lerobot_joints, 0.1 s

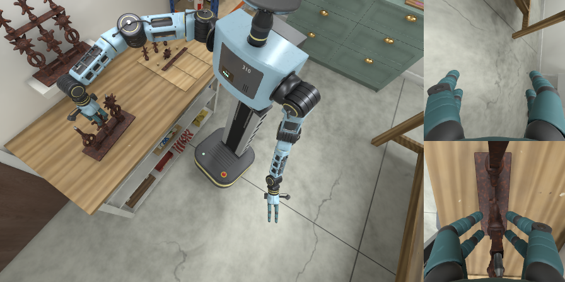R joints 91 39 -112 50 103 -75 80, 598 -378 1002, 0 -3 -100, 33 -94 3, 36, tips 19 -26 131, 19 26 131, -19 26 131, -19 -26 131. L joints -19 5 28 47 58 13 130, 196 517 618, 41 59 -70, 69 30 66, 112, tips 19 66 131, 19 -66 131, -19 -66 131, -19 66 131. Torso joints 813. Base. Camera 596 302 1827, -34 -26 -90, -72 69 7
{"right_j1.pos": 91.5, "right_j2.pos": 39.2, "right_j3.pos": -111.8, "right_j4.pos": 50.1, "right_j5.pos": 102.9, "right_j6.pos": -74.7, "right_j7.pos": 80.1, "right_grip.pos": 32, "right_thumb_x.pos": 18.9, "right_thumb_y.pos": -25.9, "right_thumb_z.pos": 130.6, "right_index_x.pos": 18.6, "right_index_y.pos": 26.3, "right_index_z.pos": 131.2, "right_middle_x.pos": -18.6, "right_middle_y.pos": 26.1, "right_middle_z.pos": 130.6, "right_ring_x.pos": -18.6, "right_ring_y.pos": -26.1, "right_ring_z.pos": 130.9, "left_j1.pos": -19.0, "left_j2.pos": 4.8, "left_j3.pos": 28.2, "left_j4.pos": 47.5, "left_j5.pos": 57.7, "left_j6.pos": 12.7, "left_j7.pos": 130.1, "left_grip.pos": 100, "left_thumb_x.pos": 18.6, "left_thumb_y.pos": 66.1, "left_thumb_z.pos": 131.1, "left_index_x.pos": 18.6, "left_index_y.pos": -66.1, "left_index_z.pos": 131.0, "left_middle_x.pos": -18.6, "left_middle_y.pos": -66.1, "left_middle_z.pos": 131.0, "left_ring_x.pos": -18.6, "left_ring_y.pos": 66.1, "left_ring_z.pos": 131.0, "t1.pos": 812.8, "forward.pos": 0.0, "left.pos": 0.0, "turn_left.pos": 0.0}

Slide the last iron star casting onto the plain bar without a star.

{"right_j1.pos": 92.1, "right_j2.pos": 39.4, "right_j3.pos": -111.8, "right_j4.pos": 50.4, "right_j5.pos": 102.9, "right_j6.pos": -75.3, "right_j7.pos": 80.2, "right_grip.pos": 33, "right_thumb_x.pos": 18.9, "right_thumb_y.pos": -25.9, "right_thumb_z.pos": 130.6, "right_index_x.pos": 18.6, "right_index_y.pos": 27.5, "right_index_z.pos": 131.1, "right_middle_x.pos": -18.6, "right_middle_y.pos": 26.9, "right_middle_z.pos": 130.5, "right_ring_x.pos": -18.6, "right_ring_y.pos": -26.2, "right_ring_z.pos": 130.9, "left_j1.pos": -19.1, "left_j2.pos": 4.8, "left_j3.pos": 28.2, "left_j4.pos": 47.5, "left_j5.pos": 57.7, "left_j6.pos": 12.6, "left_j7.pos": 130.1, "left_grip.pos": 100, "left_thumb_x.pos": 18.6, "left_thumb_y.pos": 66.1, "left_thumb_z.pos": 131.0, "left_index_x.pos": 18.6, "left_index_y.pos": -66.2, "left_index_z.pos": 131.0, "left_middle_x.pos": -18.6, "left_middle_y.pos": -66.2, "left_middle_z.pos": 131.0, "left_ring_x.pos": -18.6, "left_ring_y.pos": 66.2, "left_ring_z.pos": 131.0, "t1.pos": 812.8, "forward.pos": 0.0, "left.pos": 0.0, "turn_left.pos": 0.0}
